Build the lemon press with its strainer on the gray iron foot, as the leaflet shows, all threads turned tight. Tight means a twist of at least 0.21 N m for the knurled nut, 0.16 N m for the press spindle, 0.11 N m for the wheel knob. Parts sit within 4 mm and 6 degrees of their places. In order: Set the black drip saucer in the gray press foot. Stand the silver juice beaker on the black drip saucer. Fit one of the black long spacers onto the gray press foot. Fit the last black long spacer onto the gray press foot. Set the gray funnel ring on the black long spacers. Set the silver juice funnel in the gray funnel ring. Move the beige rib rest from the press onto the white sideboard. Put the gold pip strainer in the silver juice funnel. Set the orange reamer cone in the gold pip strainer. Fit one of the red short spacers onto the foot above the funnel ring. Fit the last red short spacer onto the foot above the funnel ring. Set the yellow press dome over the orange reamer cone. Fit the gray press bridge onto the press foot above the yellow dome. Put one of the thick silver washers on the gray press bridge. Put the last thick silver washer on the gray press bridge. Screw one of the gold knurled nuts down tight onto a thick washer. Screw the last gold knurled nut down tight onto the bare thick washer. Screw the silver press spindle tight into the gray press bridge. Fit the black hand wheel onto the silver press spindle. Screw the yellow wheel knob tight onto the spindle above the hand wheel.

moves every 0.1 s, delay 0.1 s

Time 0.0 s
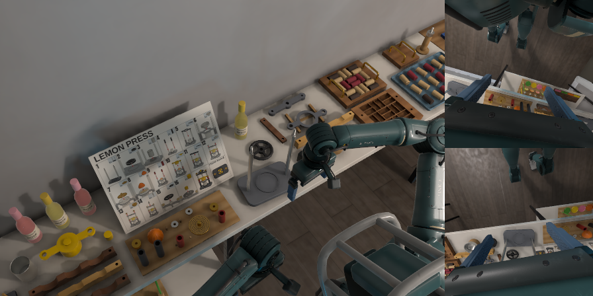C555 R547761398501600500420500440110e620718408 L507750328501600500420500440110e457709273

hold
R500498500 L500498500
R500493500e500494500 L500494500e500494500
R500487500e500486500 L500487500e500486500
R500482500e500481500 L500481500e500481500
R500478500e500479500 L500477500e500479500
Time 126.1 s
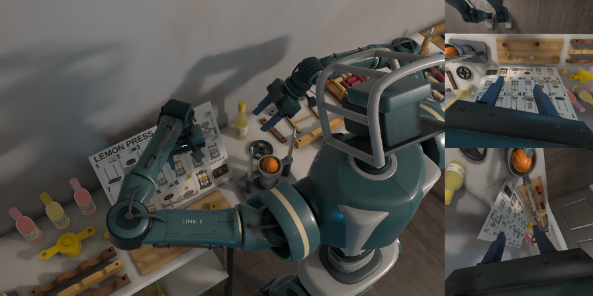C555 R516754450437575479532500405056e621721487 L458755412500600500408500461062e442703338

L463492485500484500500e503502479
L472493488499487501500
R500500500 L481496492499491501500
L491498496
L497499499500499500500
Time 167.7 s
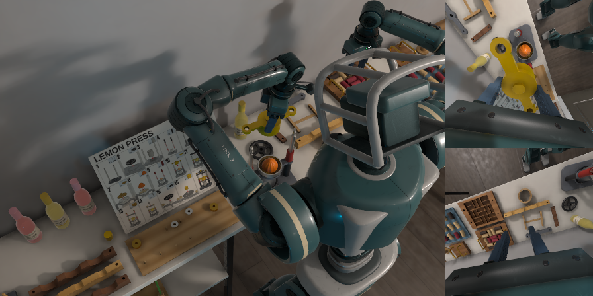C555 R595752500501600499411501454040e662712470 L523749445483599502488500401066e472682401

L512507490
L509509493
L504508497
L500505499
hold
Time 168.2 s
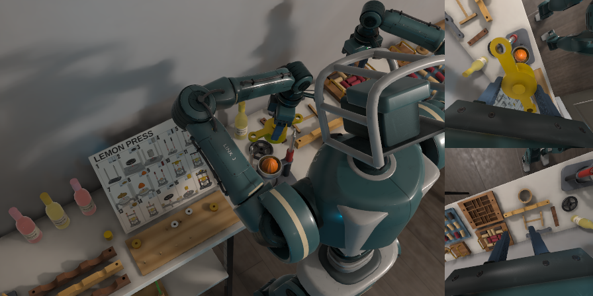C555 R595752500501600499411501454040e662712470 L527753442483599502488500401066e473683403

L500499500
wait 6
L501500500
hold
hold
hold
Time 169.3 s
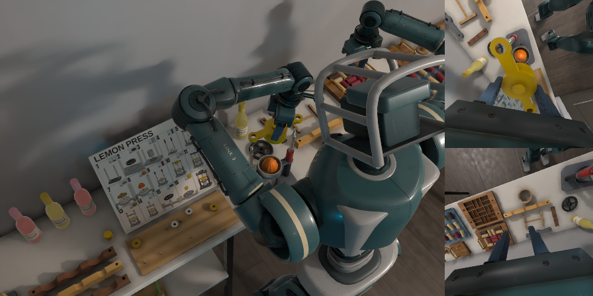C555 R595752500501600499411501454040e662712470 L527753442483599502488500401066e473683403

L500506500
L500513500
L500517501500501501500
L499518501
L499518500
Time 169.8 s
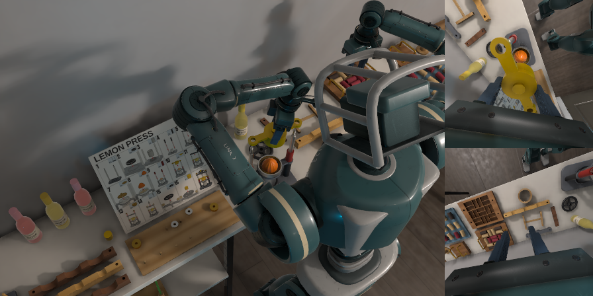C555 R595752500501600499411501454040e662712470 L527760443482598502487499401066e474686405

L500518499
L500517500
L500516500
L500514500
L500511500e501502502
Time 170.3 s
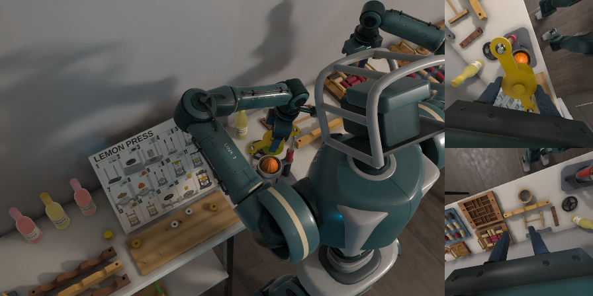C555 R595752500501600499411501454040e662712470 L527769443483598502487499401066e474691407

L500509500
L500507500
L500504499
hold
hold
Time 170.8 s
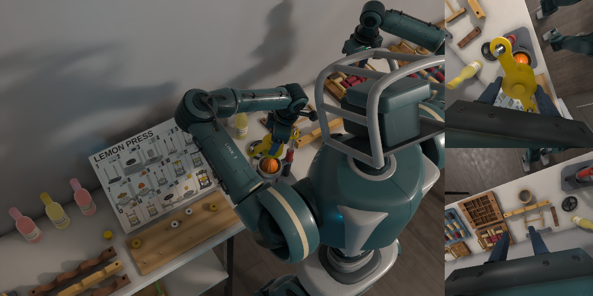C555 R595752500501600499411501454040e662712470 L527772442482598502487500401067e474692408

hold
L501508500
L501518500
L501527501
L501532500
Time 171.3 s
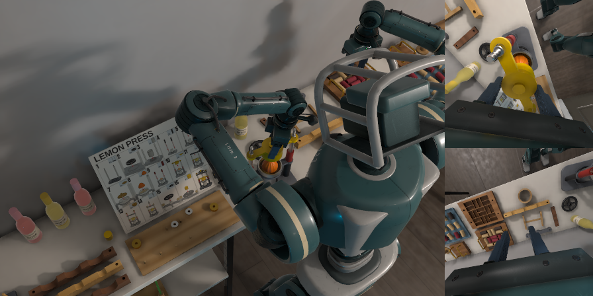C555 R595752500501600499411501454040e662712470 L527780442482598502487499401066e474696410

L501530500
L501525500
L501518500e503508504
L501512500e504503503
L501506500e501502501
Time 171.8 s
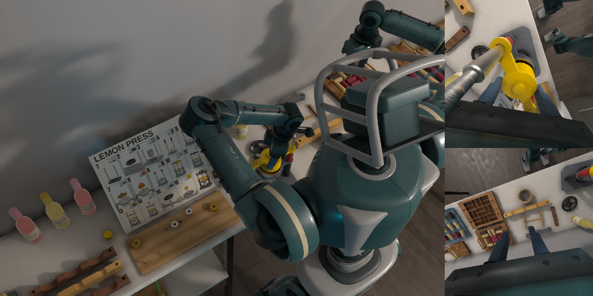C555 R595752500501600499411501454040e662712470 L527792442482598502487499401066e476702413

hold
hold
L500500500
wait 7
L500500500500500500512
hold
hold
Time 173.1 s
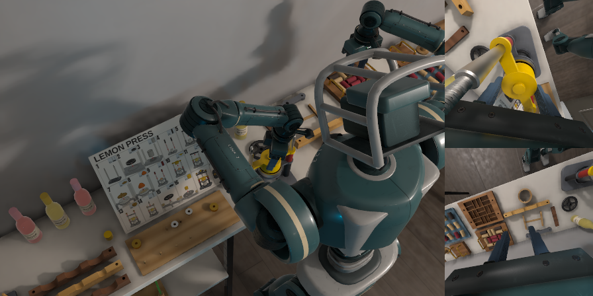C555 R595752500501600499411501454040e662712470 L527793442482598502487499401073e476703413

hold
hold
hold
R496507503502503500518 L501492500
R491515508504507500500 L500483500
R484526513507511499500 L494475498500502499500
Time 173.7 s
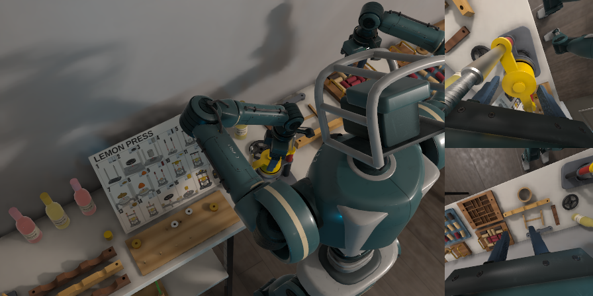C555 R594754501501600501410501457045e661712470 L527790442482598502487500401078e476702412

R479534518510514499500 L486472494500504499500
R476539520512517499500 L472476489499507499500
R475541521513518499500 L461481484499510498500e464486464
R474541521513518499500 L456484481498512497500e462489457
R474541521513519499500 L454484481498512498500e464493453
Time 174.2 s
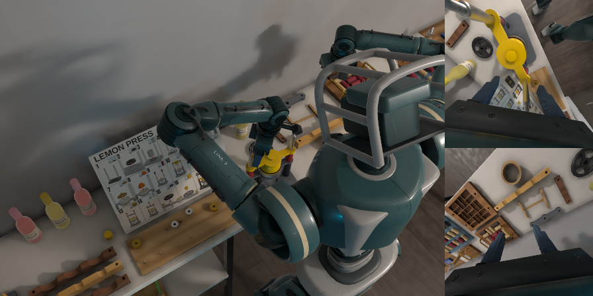C555 R581776512508597522401510490058e648718479 L511777435486599503472499404078e460693395

R475541521513519499500 L454484481498512498500e467495449
R476541521513518500500 L455484481498512498500
R476541521513518500500e459518511 L455484481498512498500
R476541521512518499500 L455484481498512498500
R476540521512518499500 L455484481498512498500
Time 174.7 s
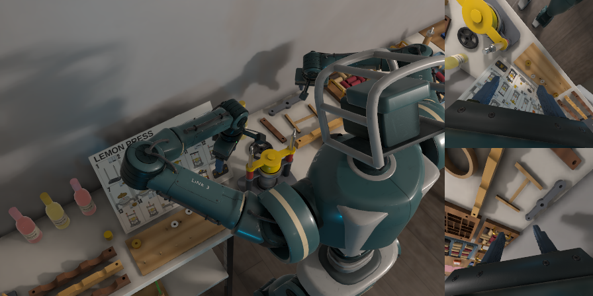C555 R567798523520590540404510526058e626728485 L486768425492600503451498413078e445693366

R476541520513519499500 L454484480498513498500
R477538519513518499500 L454484480498513498500
R480534517511516499500 L454484481498512499500e496508456
R485525513508511499500 L454483481498512499500e500506463
R491516508506507500500 L455484481498512498500
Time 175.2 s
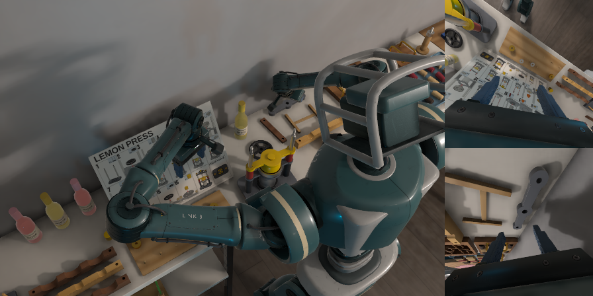C555 R556818532535580549416503555058e600742481 L460759413496600501432499427078e442699340

R496508504 L458485482498512498500
R498503502501501500500 L461486483499511499500
L470489487499508500500
R500499500 L481493492499505500500
L491496497
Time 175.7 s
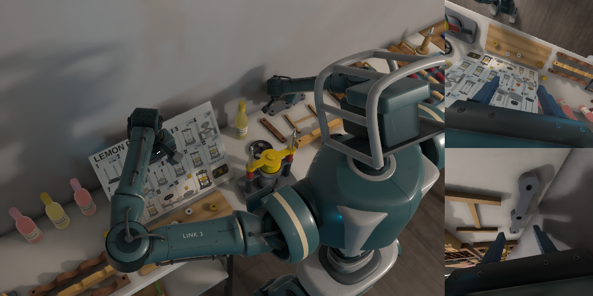C555 R554820533536579550418501557058e597744480 L443752405500600500421500439078e443703330

hold
hold
R500500500
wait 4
R501500501
hold
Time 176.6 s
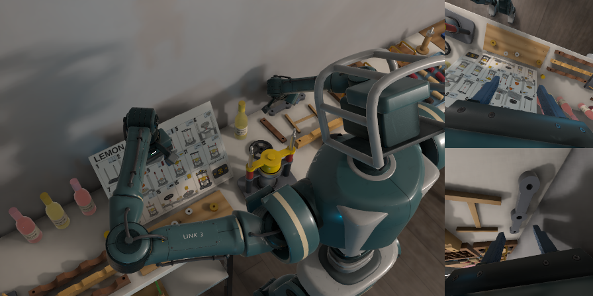C555 R555820534536579550418501557058e597744480 L442752405499600499421499439078e443703330

hold
hold
R500507500
R500514501
R500518501
